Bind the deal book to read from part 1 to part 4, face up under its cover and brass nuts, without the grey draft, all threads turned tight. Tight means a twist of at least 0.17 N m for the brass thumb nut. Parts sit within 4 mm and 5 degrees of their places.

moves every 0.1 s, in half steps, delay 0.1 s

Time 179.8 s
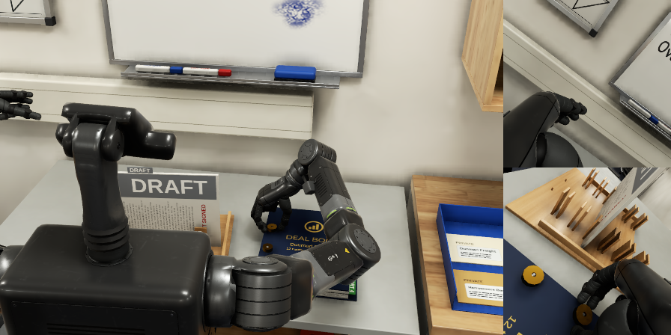C530 R513720560500600500400500495024t515527624i524566625m507567625r490540566l479539560e547684490 L374639566585530543544501410096t515512623i521394624m504394625r487393622l472396602e337694484

R501496496500506500500t500501500i500496500m500496500
R503498497499560498500t500503499i500499500m499500500r500500499l500500499
R503500497499596498500t501508498i500499499m499499499r500500497l500500497e569544430
R503500497500610500500t502510497i499498498m500498498l501500497
R501498498502612501500t501508498i499497499m500496498r500500497
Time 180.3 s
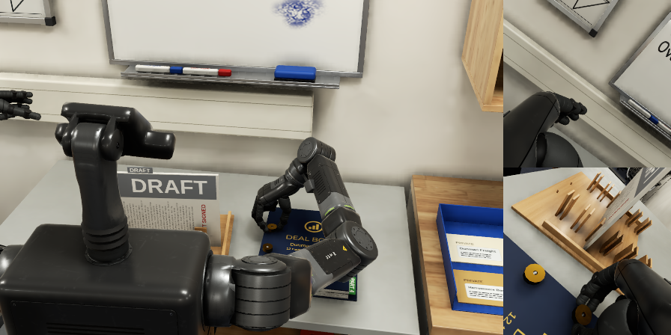C530 R513719559501600499401501511019t515529624i524563625m506564625r490540565l478539559e550686487 L374639565585530542544501410096t515512623i521394624m504394625r487393622l472396602e337694484

R499498498502608501500t501507498i499495499m500494498r500500497l501501497
R498498499502606499500e521530455
R500498500500604500500r500500497l500500498e500534475
R500498500501606502500r500500497l500500498
R499498498500608500500l500500498
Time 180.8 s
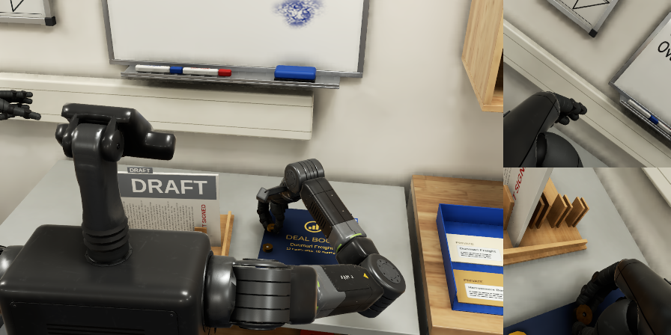C530 R513720559501600499454501589017t515530623i523562625m506563624r491540560l479540555e559695473 L374639565585530543544501410096t515512623i521394624m504394625r487393622l472396602e337694484

R501496498502600499500t501506499i500498499m500497499
R502496499502566499500t500502500i500499500m500499500r500500501l500500501
R502496499500520500500t500499500i500501500m500501500
R501498498498458499500i500502500m500501500
R501500498500412500500t501499500i500503500m500502500
